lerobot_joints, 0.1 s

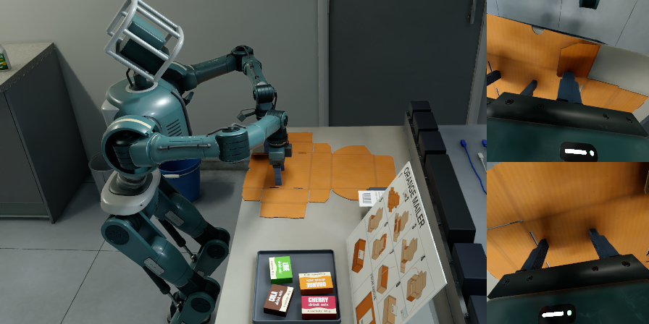R joints 98 12 -106 90 -82 75 -102, 445 5 15, 1 0 -100, 3 100 0, 80. L joints 92 44 -95 117 92 -80 71, 394 126 40, 0 -11 -99, 3 99 -11, 0. Torso joints 343. Base. Camera 597 -1465 1001, -15 83 -53, 99 13 -9
{"right_j1.pos": 98.0, "right_j2.pos": 11.5, "right_j3.pos": -106.4, "right_j4.pos": 89.7, "right_j5.pos": -82.3, "right_j6.pos": 75.3, "right_j7.pos": -102.1, "right_grip.pos": 73, "left_j1.pos": 92.3, "left_j2.pos": 43.9, "left_j3.pos": -95.1, "left_j4.pos": 116.7, "left_j5.pos": 91.7, "left_j6.pos": -80.1, "left_j7.pos": 70.9, "left_grip.pos": 0, "t1.pos": 342.8, "forward.pos": 0.0, "left.pos": 0.0, "turn_left.pos": 0.0}

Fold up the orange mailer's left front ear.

{"right_j1.pos": 96.8, "right_j2.pos": 11.2, "right_j3.pos": -107.2, "right_j4.pos": 89.2, "right_j5.pos": -83.0, "right_j6.pos": 74.3, "right_j7.pos": -102.3, "right_grip.pos": 73, "left_j1.pos": 92.8, "left_j2.pos": 42.5, "left_j3.pos": -94.4, "left_j4.pos": 106.2, "left_j5.pos": 94.2, "left_j6.pos": -81.8, "left_j7.pos": 61.7, "left_grip.pos": 0, "t1.pos": 342.1, "forward.pos": 0.1, "left.pos": 0.0, "turn_left.pos": 0.0}
